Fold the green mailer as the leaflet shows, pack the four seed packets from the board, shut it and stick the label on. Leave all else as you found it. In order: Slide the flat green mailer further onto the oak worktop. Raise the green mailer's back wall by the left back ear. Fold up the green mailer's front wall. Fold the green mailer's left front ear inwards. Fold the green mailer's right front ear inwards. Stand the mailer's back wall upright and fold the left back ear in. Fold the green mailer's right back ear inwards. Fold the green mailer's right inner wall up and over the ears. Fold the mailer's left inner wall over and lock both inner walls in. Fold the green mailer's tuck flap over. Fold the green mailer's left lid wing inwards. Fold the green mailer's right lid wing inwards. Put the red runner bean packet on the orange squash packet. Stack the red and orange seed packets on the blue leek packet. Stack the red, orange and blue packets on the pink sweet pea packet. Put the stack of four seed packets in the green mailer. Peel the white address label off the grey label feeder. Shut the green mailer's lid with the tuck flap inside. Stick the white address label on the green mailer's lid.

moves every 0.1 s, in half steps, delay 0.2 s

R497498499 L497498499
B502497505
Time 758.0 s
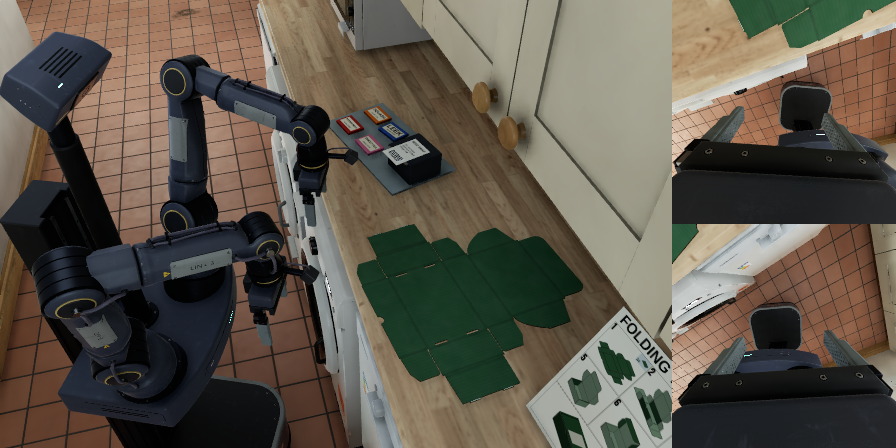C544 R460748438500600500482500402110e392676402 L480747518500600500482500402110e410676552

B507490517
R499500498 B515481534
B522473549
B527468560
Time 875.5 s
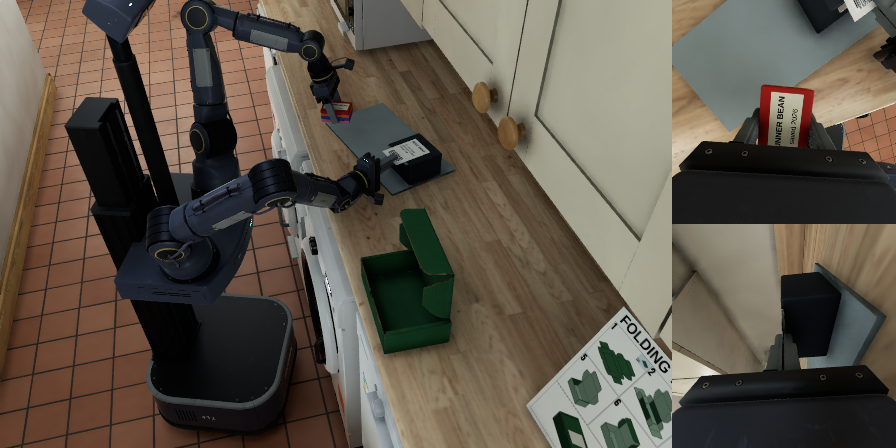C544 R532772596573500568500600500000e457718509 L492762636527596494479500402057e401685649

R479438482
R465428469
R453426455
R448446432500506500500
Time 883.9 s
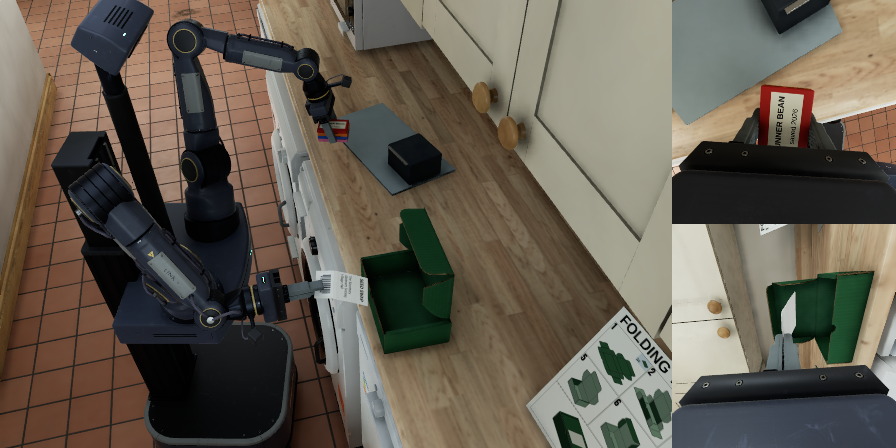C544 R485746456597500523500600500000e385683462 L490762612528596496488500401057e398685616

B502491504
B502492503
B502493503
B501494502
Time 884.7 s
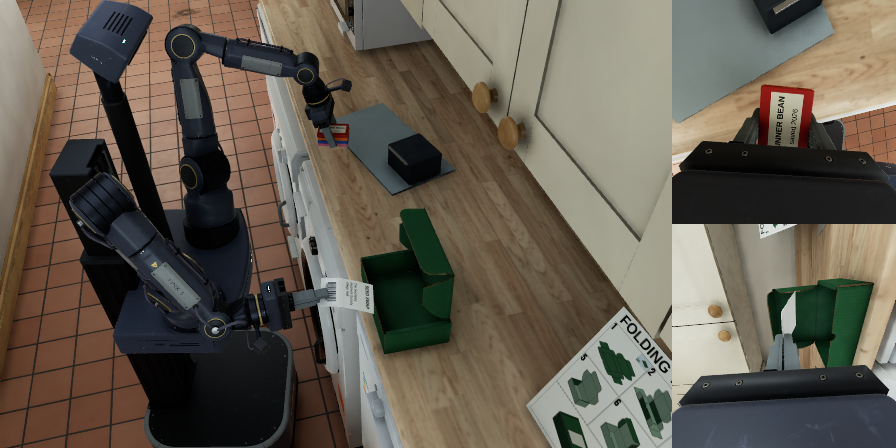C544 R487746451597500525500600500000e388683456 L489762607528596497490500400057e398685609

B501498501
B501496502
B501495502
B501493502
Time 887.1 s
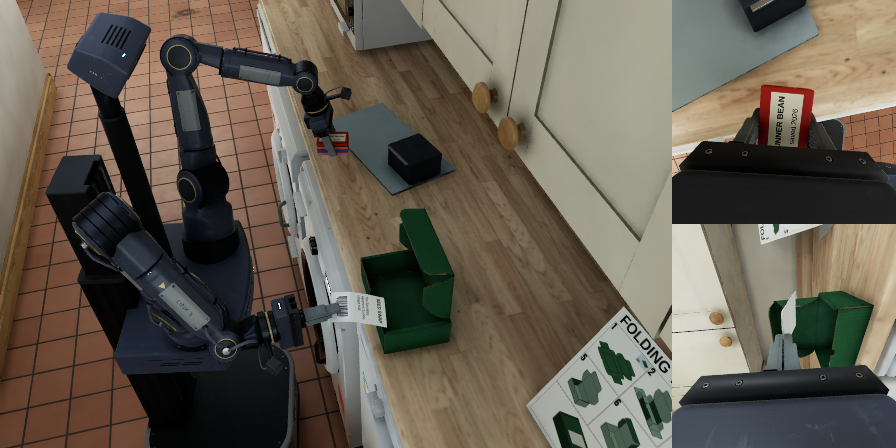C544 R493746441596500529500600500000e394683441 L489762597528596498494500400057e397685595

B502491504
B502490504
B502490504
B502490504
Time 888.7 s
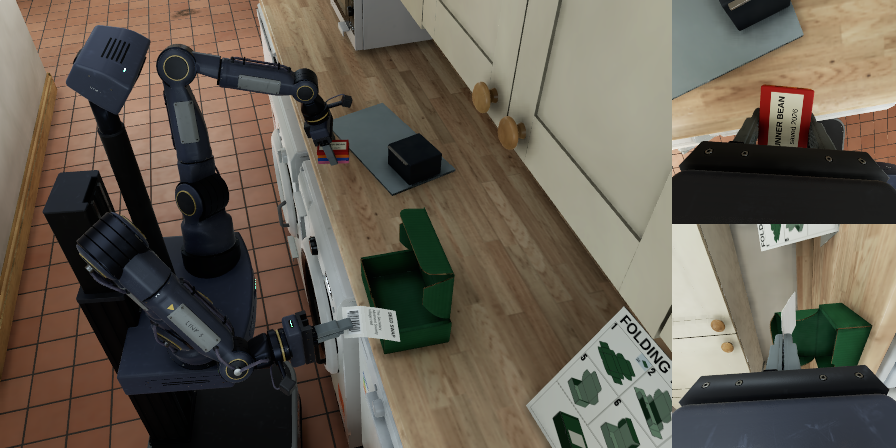C544 R499746432595500532500600500000e400683429 L490762587528596499498500400057e398685583

B501495502
B501494502
B502493503
B502492503
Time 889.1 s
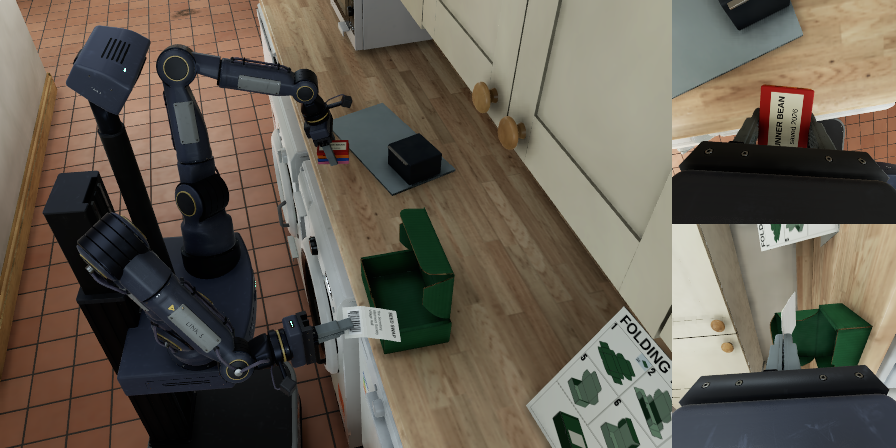C544 R499746431595500532500600500000e400683428 L489762587528596499498500400057e398685582

B502491504
B502490504
B502490504
B502490504
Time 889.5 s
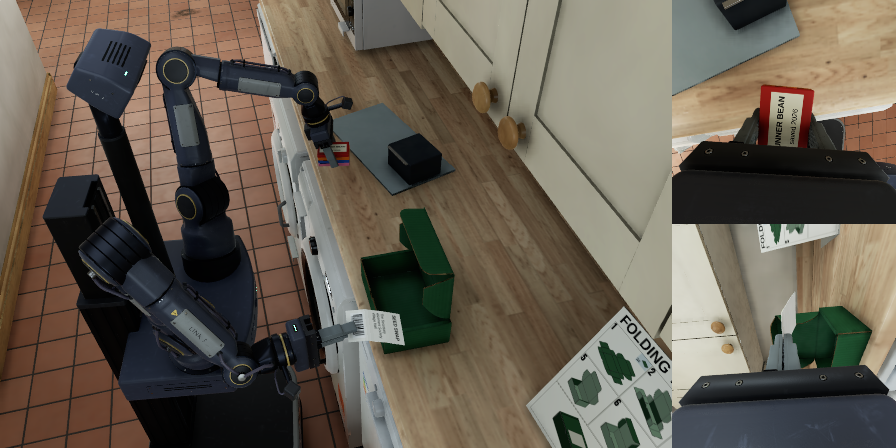C544 R501746429594500533500600500000e402683425 L490762584528596499499500400057e398685579

B502490504
B502490504
B502490504
B502491503
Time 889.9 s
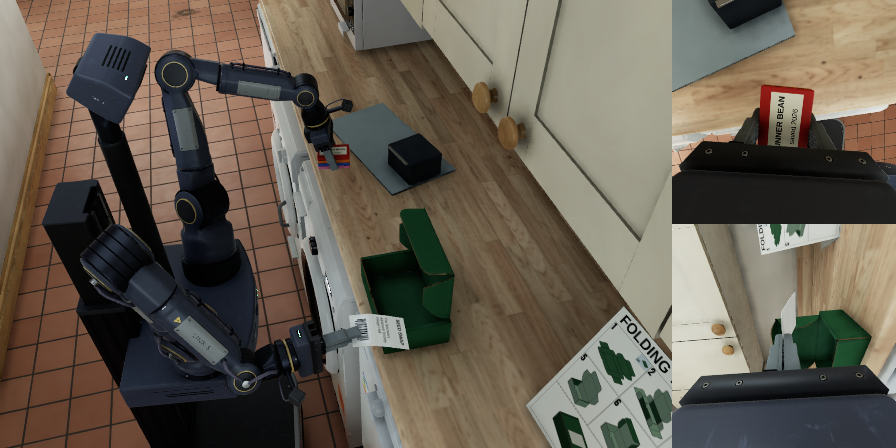C544 R503746426594500534500600500000e404683421 L490762581528596500500500400057e398685575

B501493503
B501494502
B501495502
hold
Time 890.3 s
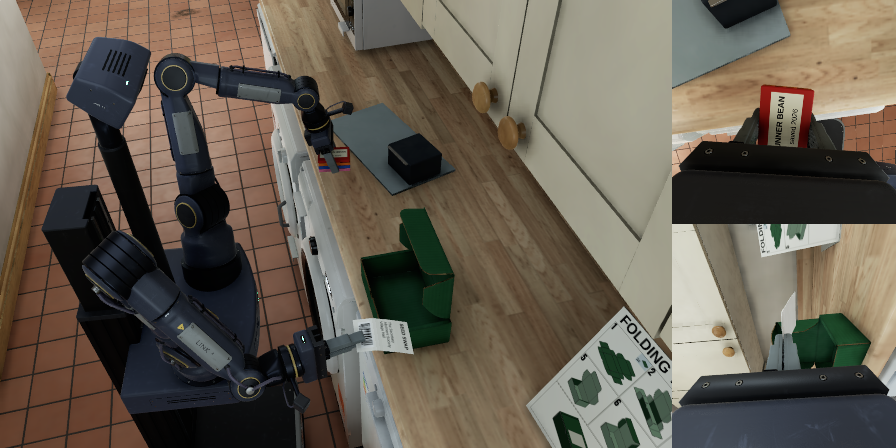C544 R505746424594500535500600500000e406683417 L490762578528596500501500400057e398685571

hold
B500499500
B501498501
B501496502
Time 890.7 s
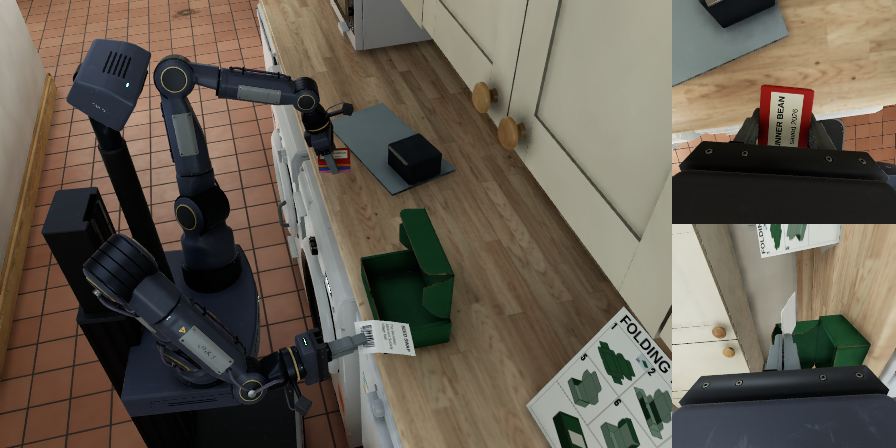C544 R505746423594500535500600500000e406683416 L490762577528596500501500400057e399685570

B501495502
B501493502
B502492503
B502491504
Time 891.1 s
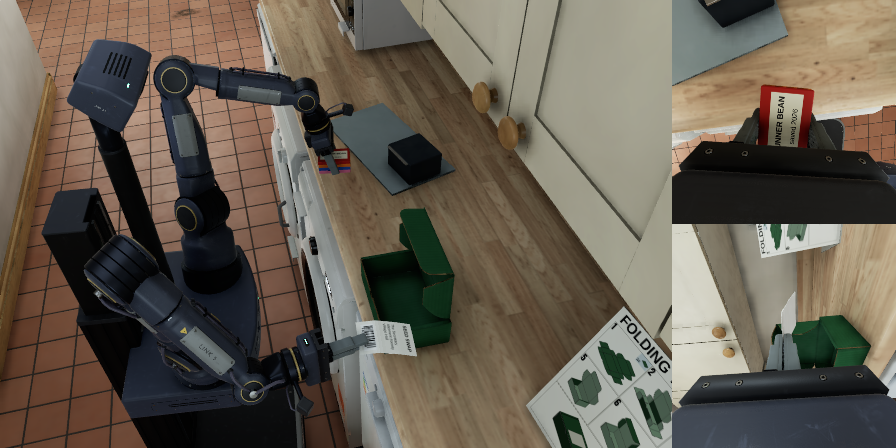C544 R506746422593500536500600500000e407683415 L490762577528596500502500400057e399685569

B502491504
B502490504
B502490504
B502490504
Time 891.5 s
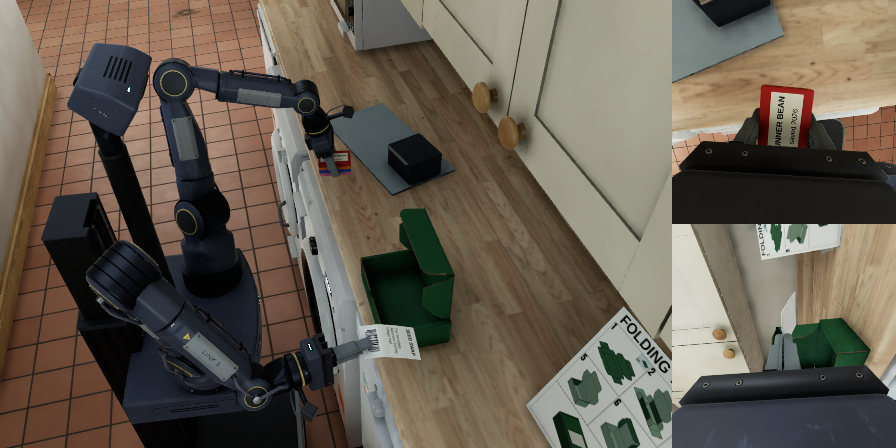C544 R508746420593500537500600500000e409683411 L490762574528596500503500400057e399685565

B502490504
B502490503
B502491503
B502492503
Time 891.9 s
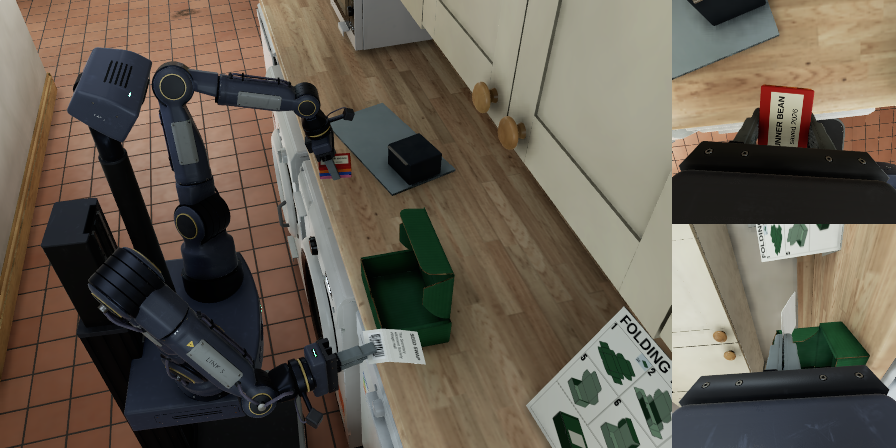C544 R510746417593500538500600500000e411683408 L491762571528596501504500400057e399685561

B501493503
B501495502
B501496501
hold
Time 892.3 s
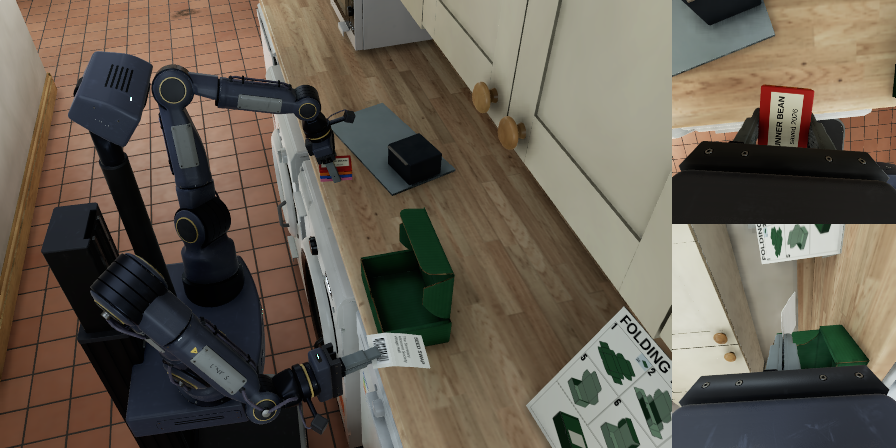C544 R512746414592500539500600500000e413683404 L491762569528596501505500400057e400685558

hold
B500499501
B500497502
B501495502
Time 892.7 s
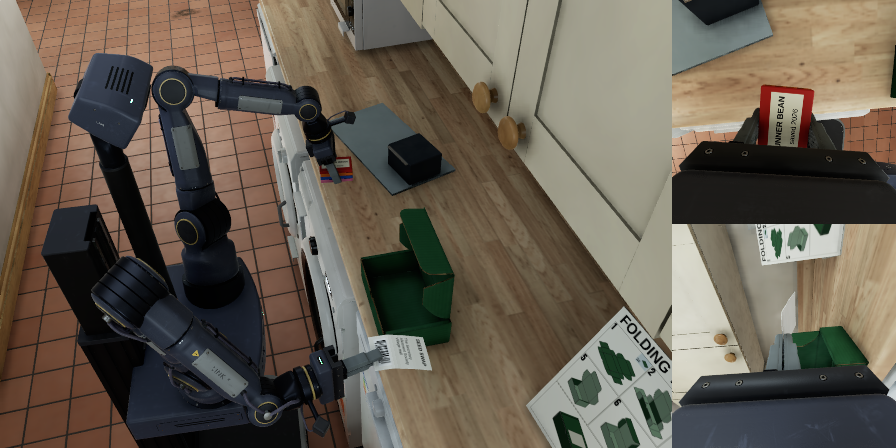C544 R512746414592500539500600500000e413683403 L491762568528596501505500400057e400685557

B501494502
B502493503
B502492503
B502491504
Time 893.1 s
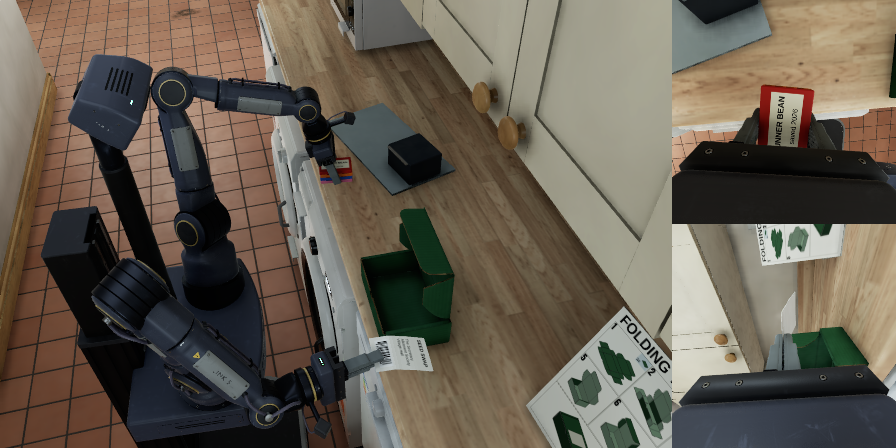C544 R513746413592500539500600500000e414683402 L491762567528596501505500400057e400685555

B502490504
B502489504
B502490504
B502490504
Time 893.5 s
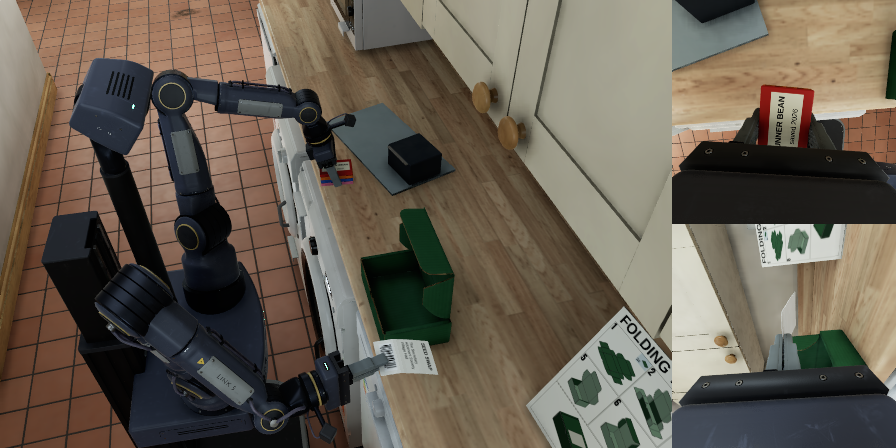C544 R515746410592500540500600500000e416683398 L492762564528596502507500400057e401685552

B502490504
B502491503
B502492503
B501493503
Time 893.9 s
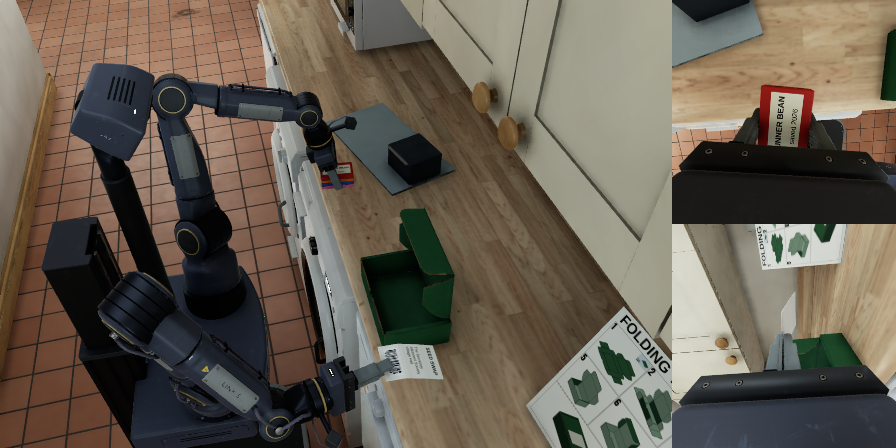C544 R517746408591500541500600500000e419683394 L492762561528596502508500400057e401685547

B501494503
B501495502
hold
hold
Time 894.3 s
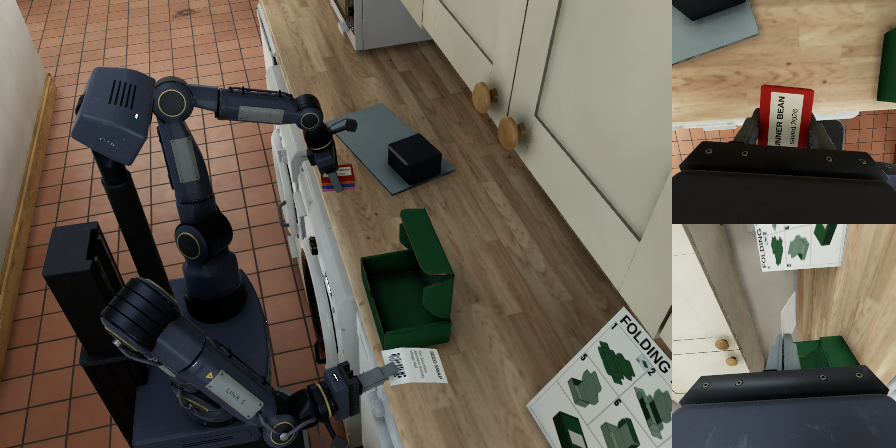C544 R519746406591500542500600500000e420683392 L492762559528596502509500400057e401685545

B501497501
B501493503
B502489504
B503487505
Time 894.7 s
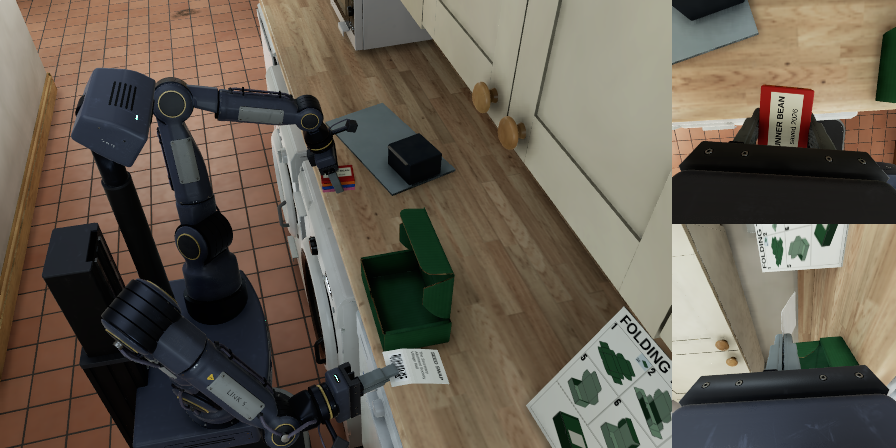C544 R519746405591500542500600500000e421683391 L492762558528596502509500400057e402685544

B503486505
B503487505
B502490504
B501495502
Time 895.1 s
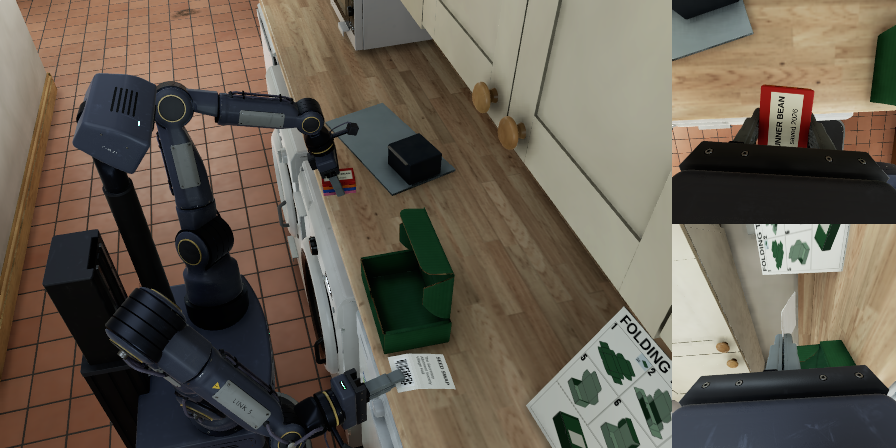C544 R522746402590500544500600500000e424683386 L493762555528596503510500401057e403685539

hold
hold
hold
hold
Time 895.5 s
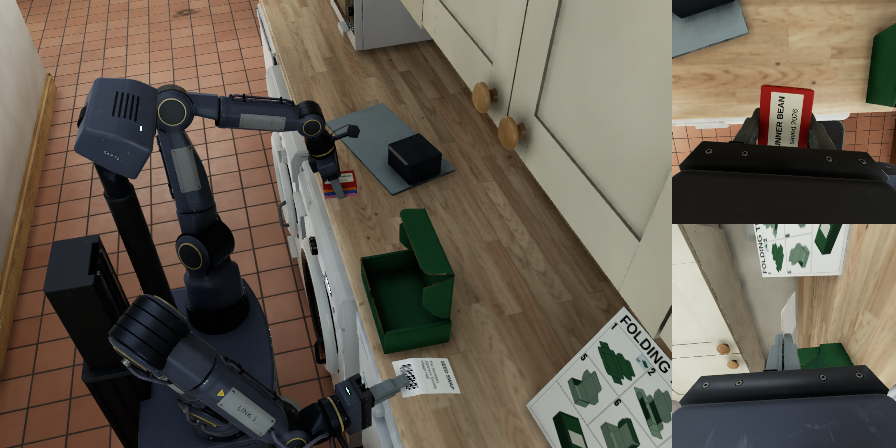C544 R523746400590500544500600500000e425683384 L493762552528596503511500401057e403685536

L507498453500498500500
L515500408
L520500388500498500500
L522500387500496500500
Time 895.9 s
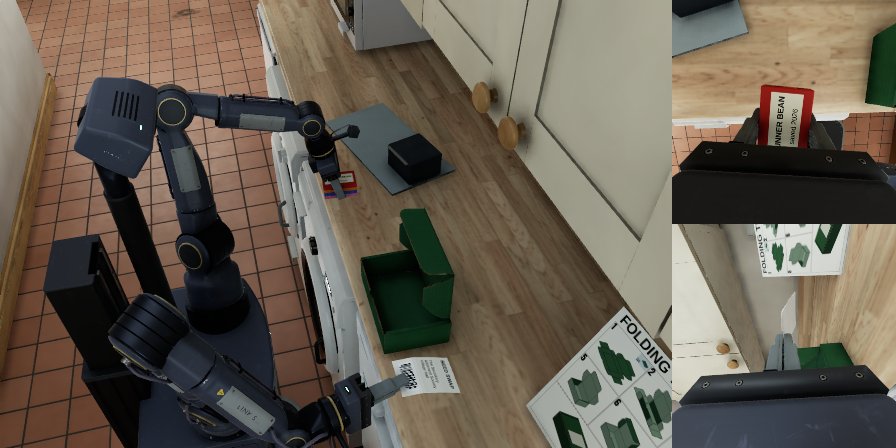C544 R523746400590500544500600500000e425683384 L494762549528596503512499401057e403685536

L521498385500496500500
L520498388
L520500388500498500500
L521500389498496501500
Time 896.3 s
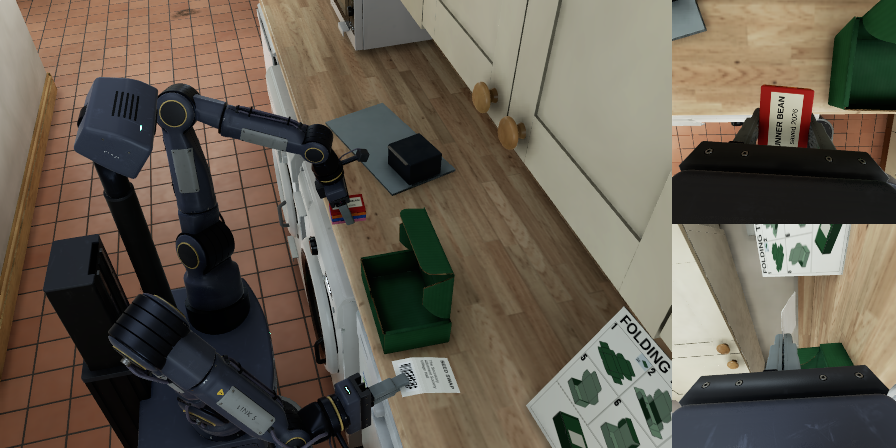C544 R523746400590500544500600500000e425683384 L499762526527596504514500401057e408684533

L520500388497496499500
L519500390499496498500
L524500395e547494435
L535502400500498500500
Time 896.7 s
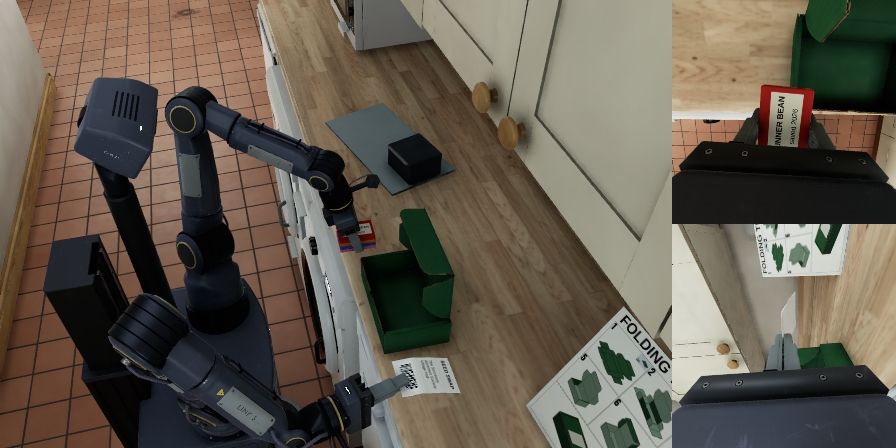C544 R524746400590500544500600500000e425683384 L504763502527596505517500401057e418682525

L561510423
L579518449
L558514476
L522504495
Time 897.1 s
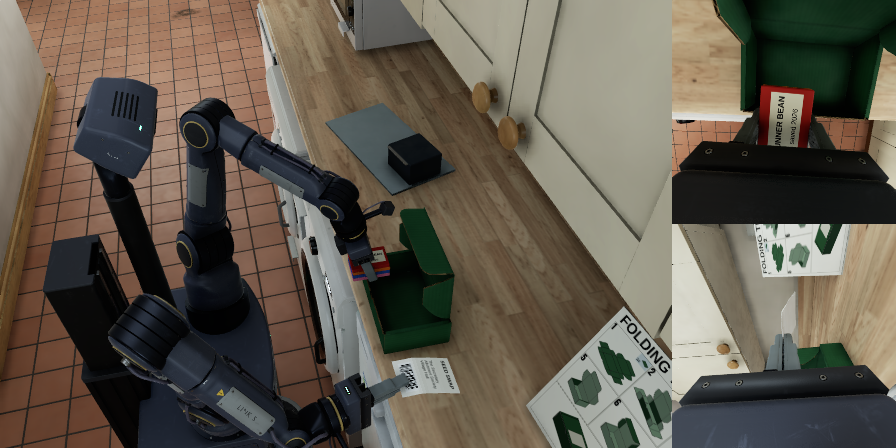C544 R523746400590500544500600500000e425683384 L512764482527596506518501402057e430682511

hold
hold
hold
hold
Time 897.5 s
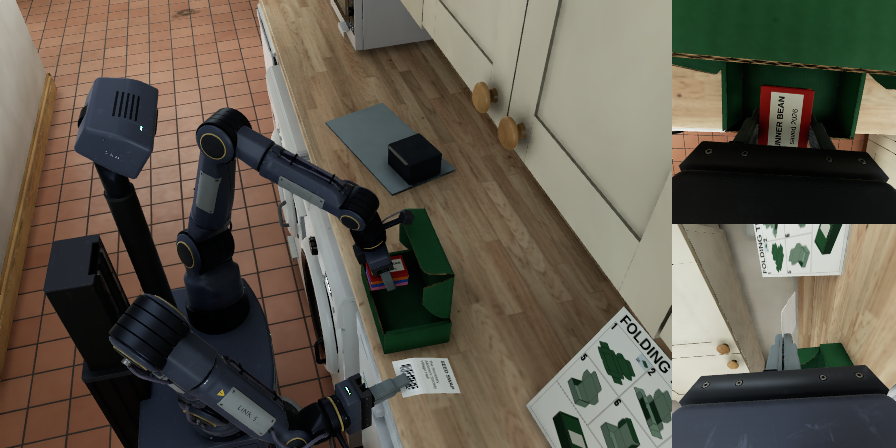C544 R523746400590500544500600500000e425683384 L520766479527596505518500402057e436683506

hold
L497498504
hold
hold
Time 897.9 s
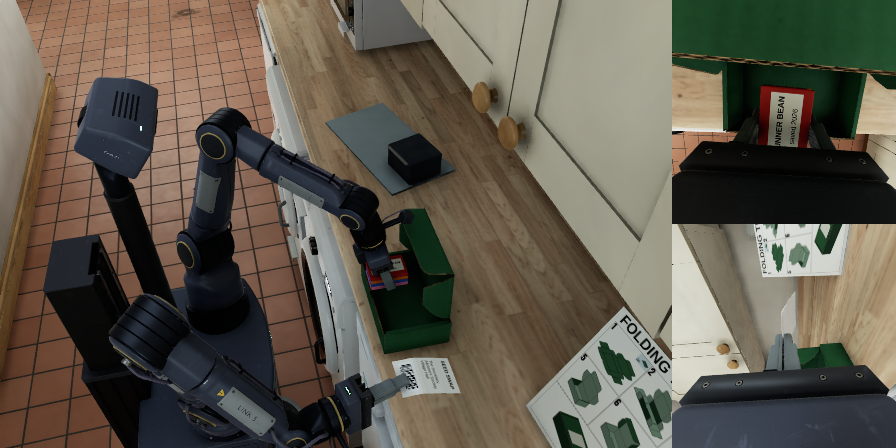C544 R524746400590500544500600500000e425683384 L520766479527596505518500402057e436683506

hold
L523530501
L546564501
L539592502
L516596501
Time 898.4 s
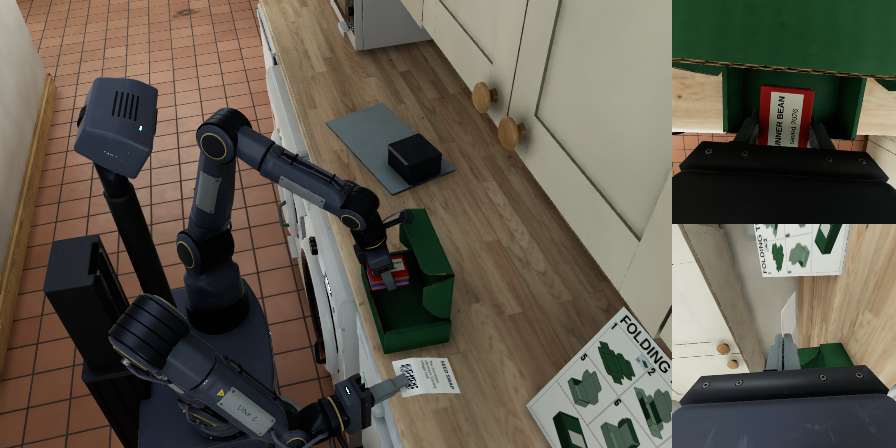C544 R523746400590500544500600500000e425683384 L522768479527596505518500402057e438684505

L499580503
L496558502499500498515
L496528502
L496508502
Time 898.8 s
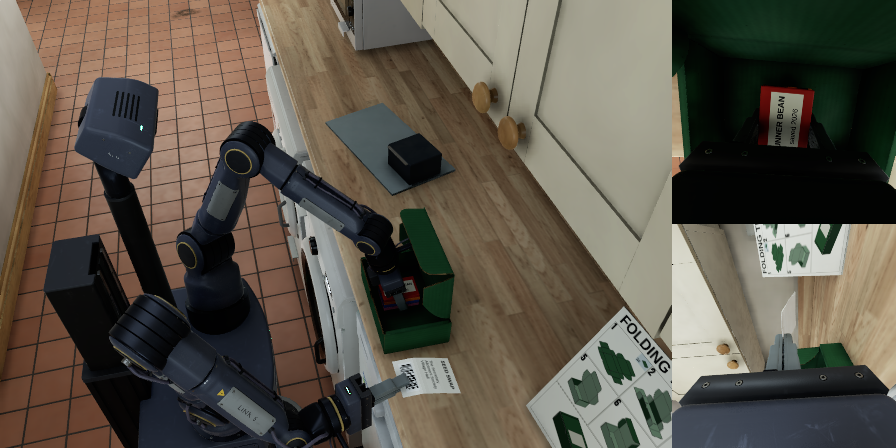C544 R524746400590500544500600500000e425683384 L527787479527596506518501402057e449689500

hold
L498498501
hold
hold
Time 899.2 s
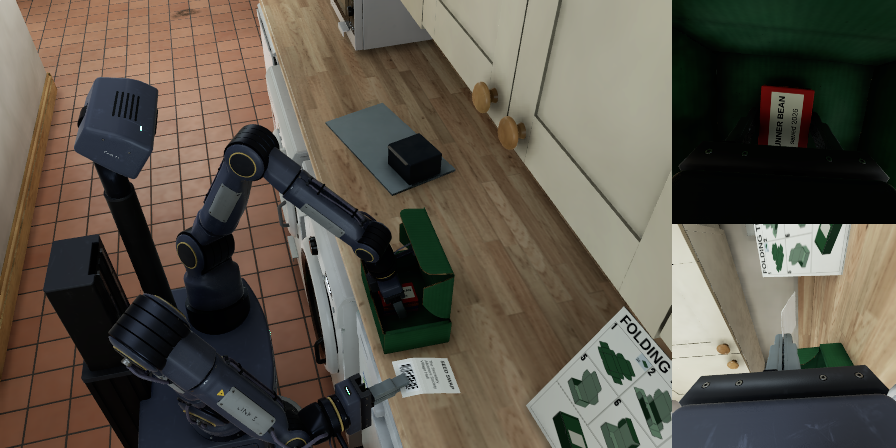C544 R523746400590500544500600500000e425683384 L527791480527596505518500402072e450690499

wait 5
L497498499
hold
hold
hold
L491456500
L481414499
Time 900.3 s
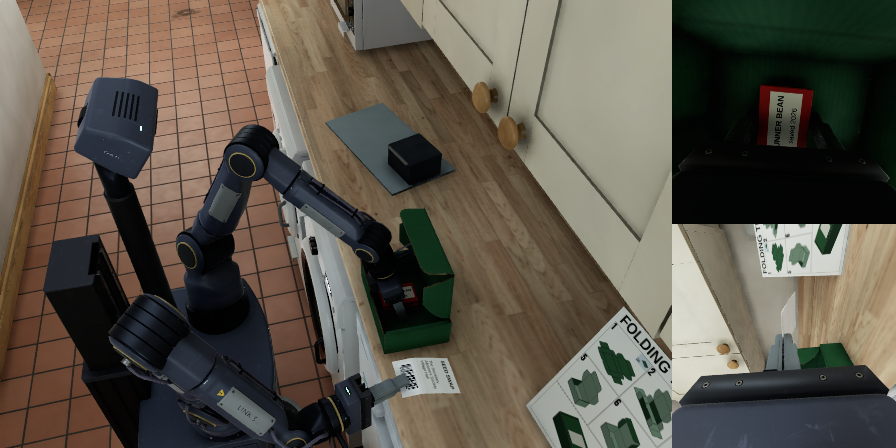C544 R524746400590500544500600500000e425683384 L527790479527596505518500402072e450690499

L460398501
L441412504499498503500
L432424513490486512500
L431428523478472523500
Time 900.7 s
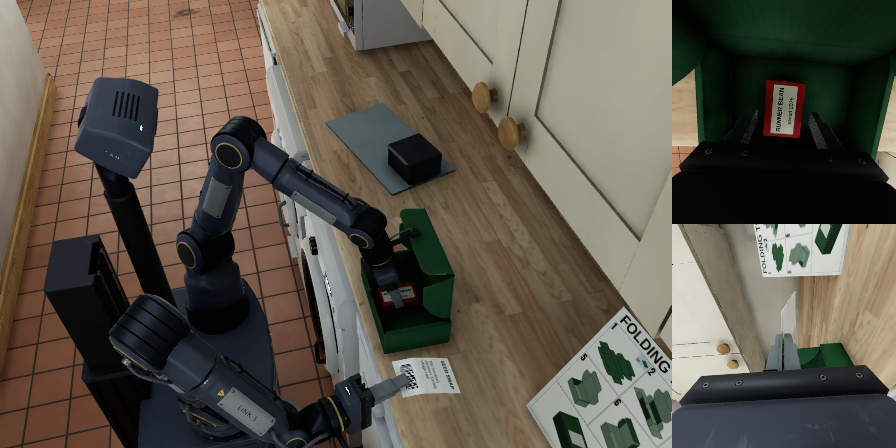C544 R523746400590500544500600500000e425683384 L523777479528596505518500402072e442685503

L434434533467460531500
L434434537461452538480
L445436533460448539500
L461436525458448540500
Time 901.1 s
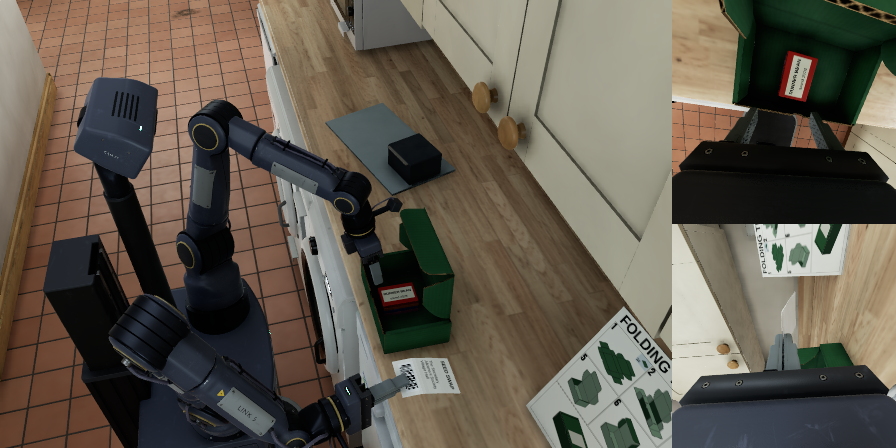C544 R524746400590500544500600500000e425683384 L509762483515599495536490407072e431682514

L485438515459448542500
L507440505459448542500
L520440499459446542500
L523438497458448540500
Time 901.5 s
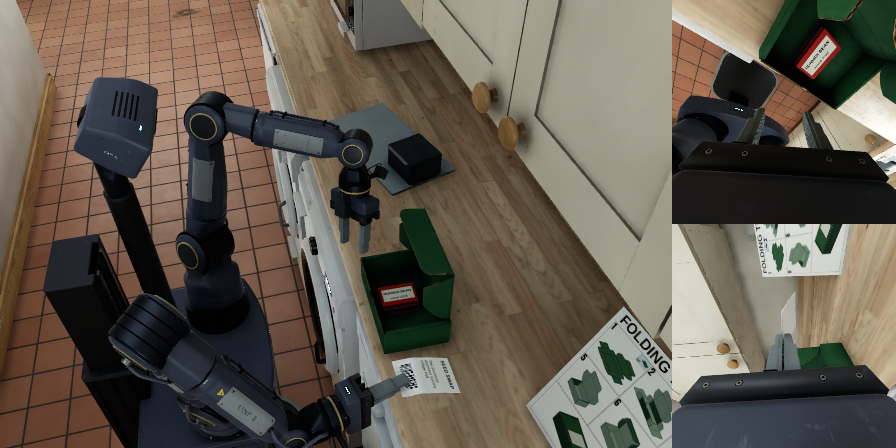C544 R523746400590500544500600500000e425683384 L501748488494594468570481432052e428682521

L524438499458448540500
L528440497457448539500
L538450491457448539500
L553460485458446540500
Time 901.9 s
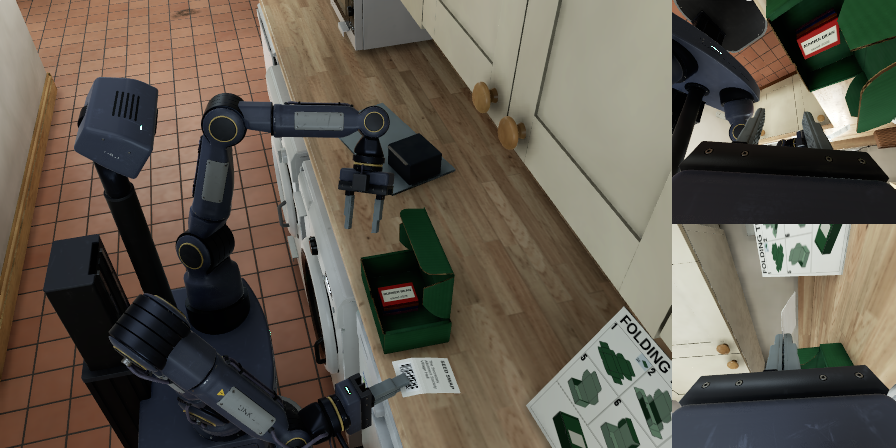C544 R524746400590500544500600500000e425683384 L506736488487577438594491468052e436685522

L567468481458448540500
L572474482461452537500
L583484495473466526500e554524492
L594496507486482512500e579538487
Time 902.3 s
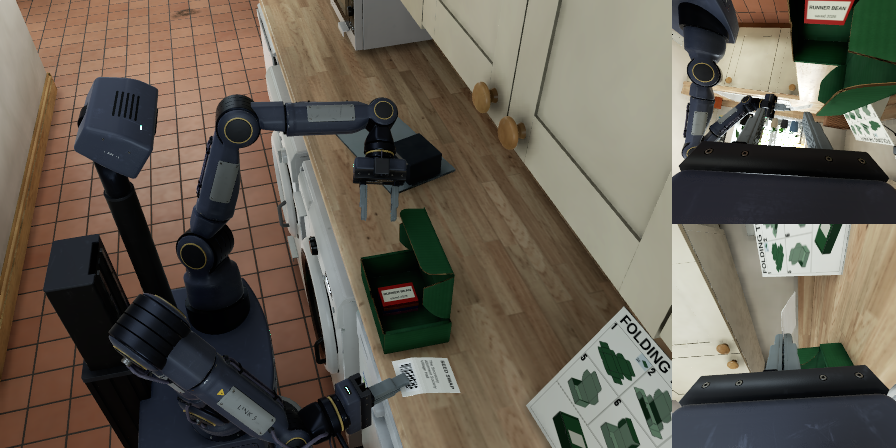C544 R524746400590500544500600500000e425683384 L517727485496552415599515505052e442687523

L602506514
L595506518
L558504512
L521500505
